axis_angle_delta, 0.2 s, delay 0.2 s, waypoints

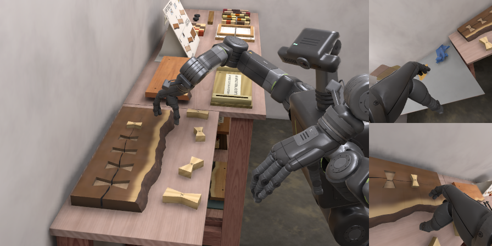R 518 -280 78, 0 0 -100, 67 -74 1, 78, tips 15 0 125, 24 94 126, 7 93 126, -10 41 66, -21 40 59. L 308 447 290, 0 0 -100, -100 0 0, 96, tips 15 12 123, 21 -106 124, 4 -106 125, -13 -107 122, -28 -104 102. Base. Camera 548 1131 779, -6 -89 -46, -100 5 3

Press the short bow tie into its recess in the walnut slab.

right position: -5.3 0.3 0.0; rotation: 0.00 0.01 -1.00 17.6; gripper: 7.9; thumb: 0.0 0.0 0.0; index: 0.0 0.0 0.0; middle: 0.0 0.0 0.0; ring: 0.0 0.0 0.0; little: 0.0 -0.1 0.1
left position: 0.0 0.0 0.0; rotation: 0.46 -0.89 -0.01 0.1
base: 0.0 0.0 0.0
